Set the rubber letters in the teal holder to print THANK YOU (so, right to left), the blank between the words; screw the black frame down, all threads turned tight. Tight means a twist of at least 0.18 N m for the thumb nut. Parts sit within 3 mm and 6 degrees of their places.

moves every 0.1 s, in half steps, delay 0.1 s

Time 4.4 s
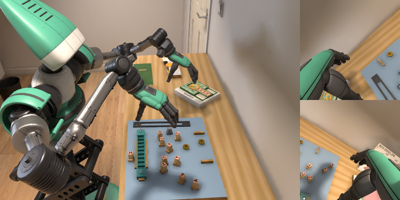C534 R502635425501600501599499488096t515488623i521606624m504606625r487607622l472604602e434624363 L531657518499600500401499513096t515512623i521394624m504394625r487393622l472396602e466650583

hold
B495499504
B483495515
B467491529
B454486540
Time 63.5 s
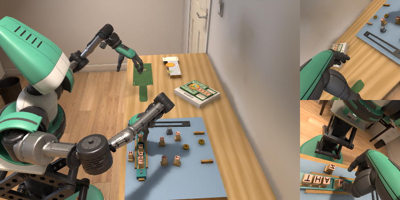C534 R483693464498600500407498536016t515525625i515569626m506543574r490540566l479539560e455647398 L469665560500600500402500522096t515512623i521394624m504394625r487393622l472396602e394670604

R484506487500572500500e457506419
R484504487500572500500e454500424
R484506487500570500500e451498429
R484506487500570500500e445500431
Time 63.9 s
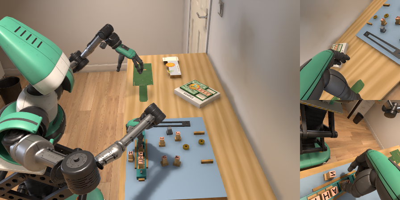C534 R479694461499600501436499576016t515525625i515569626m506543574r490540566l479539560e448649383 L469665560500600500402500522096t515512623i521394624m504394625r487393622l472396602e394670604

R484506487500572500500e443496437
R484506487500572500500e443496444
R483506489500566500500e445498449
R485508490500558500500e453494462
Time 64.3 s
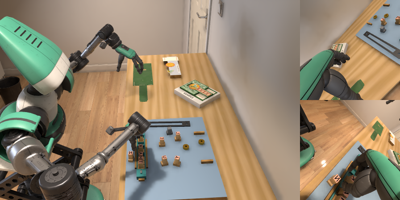C534 R476696459500600500485500599016t515525625i515569626m506543574r490540566l479539560e434648367 L469665560500600500402500522096t515512623i521394624m504394625r487393622l472396602e394670604

R488514492500544500500
R494520494500532500500
R497516498
R498506499500506500500
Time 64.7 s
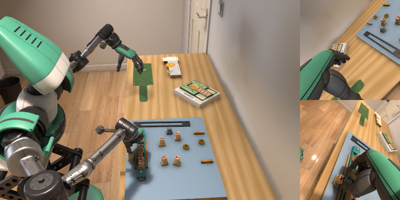C534 R475699458500600500509500600016t515525625i515569626m506543574r490540566l479539560e429648363 L469665560500600500402500522096t515512623i521394624m504394625r487393622l472396602e394670604

hold
hold
hold
R500518500500502500500
R500536500500504500500
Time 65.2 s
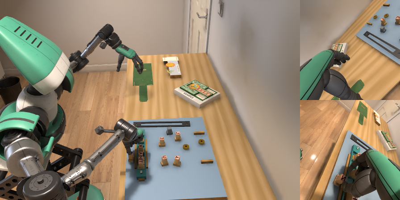C534 R475700457500600500510500600016t515525625i515569626m506543574r490540566l479539560e429648363 L469665560500600500402500522096t515512623i521394624m504394625r487393622l472396602e394670604

R499542502
R500532500
R500518500
hold
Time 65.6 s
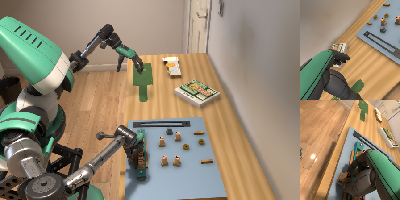C534 R475707458500600500511500599016t515525625i515569626m506543574r490540566l479539560e429650363 L469665560500600500402500522096t515512623i521394624m504394625r487393622l472396602e394670604

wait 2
Rt500506500i501493500
hold
Ri501493500
Rt500505500i500493500
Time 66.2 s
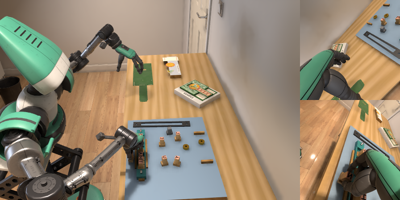C534 R475707458500600500511500599009t515529625i516564626m506543574r490540566l479539560e429651363 L469665560500600500402500522096t515512623i521394624m504394625r487393622l472396602e394670604

Rt500505500i500493500
Rt500503499i500496498
Rt500507497i501492496m500500498r500500498l500500498
Rt501511496i502490496m500500497r500500497
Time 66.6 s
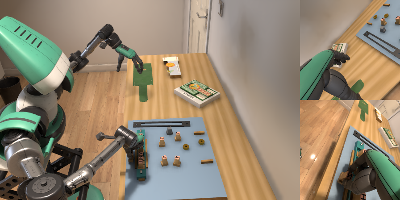C534 R475707458500600500511500599006t515531625i515560626m506543574r490540566l479539560e429651363 L469665560500600500402500522096t515512623i521394624m504394625r487393622l472396602e394670604

R500486500500504500500l501500497
R502462501500510500500m500500497r500500497
R506446502500526500500m500500497r500500497l501501497
R512446503499550502500i501490497m500500497e488466497
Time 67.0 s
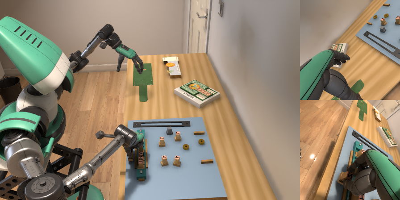C534 R475703458500600500516500599005t515532624i516560626m506544571r490540562l479539557e428649363 L469665560500600500402500522096t515512623i521394624m504394625r487393622l472396602e394670604

R517452504499566502500m500500497r500500497l500500498
R518456505500572500500m500500497l500500498
R518468505500574500500m500500497r500501497l500500498
R518480505502576501500
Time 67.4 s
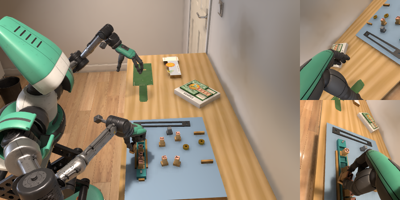C534 R478695458500600500552500585005t515532624i516560626m506544568r491540559l479540554e426644363 L469665560500600500402500522096t515512623i521394624m504394625r487393622l472396602e394670604

R518492505502576501500m500500497l500501498e520466525
R518498505500576500500r499501499e530466534
R518500505499572502500e538468541
R517502506499568502500m500501498r499501499l500501499e541472546
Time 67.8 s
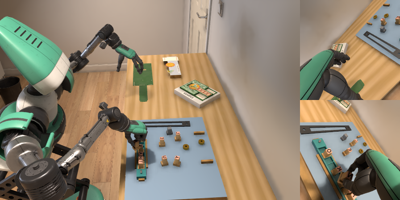C534 R482692459500600500588500548005t515532624i516560626m506544564r490541557l479541552e430638367 L469665560500600500402500522096t515512623i521394624m504394625r487393622l472396602e394670604

R514502504500558500500e535474542
R509504504500544500500
R508498503500528500500
hold
